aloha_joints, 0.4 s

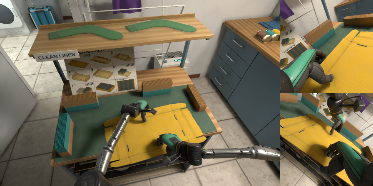R joints 76 41 -92 116 31 -63 80, 470 -14 888, 5 15 -99, 98 20 8, 41, tips 15 17 124, 21 74 126, 4 72 124, -12 75 122, -28 77 109. L joints 73 16 -69 52 70 -44 11, 683 21 892, -2 -25 -97, -92 38 -8, 59, tips 15 -11 124, 21 -86 125, 4 -84 125, -12 -84 121, -28 -87 109. Torso joints 278. Base. Camera 183 163 1643, 66 -14 -74, -20 -98 1
[1.267, 0.279, -1.207, 0.901, 1.228, -0.771, 0.197, 0.62, 0.015, -0.011, 0.124, 0.021, -0.086, 0.125, 0.004, -0.084, 0.125, -0.012, -0.084, 0.121, -0.028, -0.087, 0.109, 1.319, 0.708, -1.606, 2.029, 0.543, -1.098, 1.391, 0.43, 0.015, 0.017, 0.124, 0.021, 0.074, 0.126, 0.004, 0.072, 0.124, -0.012, 0.075, 0.122, -0.028, 0.077, 0.109, 0.278, 0.000, 0.000, 0.000]

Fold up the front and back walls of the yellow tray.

[1.252, 0.283, -1.211, 0.908, 1.219, -0.749, 0.201, 0.63, 0.015, -0.008, 0.125, 0.021, -0.083, 0.126, 0.004, -0.084, 0.125, -0.012, -0.084, 0.121, -0.028, -0.087, 0.109, 1.408, 0.591, -1.554, 1.782, 1.009, -1.154, 1.098, 0.32, 0.015, 0.018, 0.125, 0.021, 0.074, 0.126, 0.004, 0.075, 0.126, -0.012, 0.075, 0.122, -0.027, 0.077, 0.110, 0.278, 0.000, 0.000, 0.000]
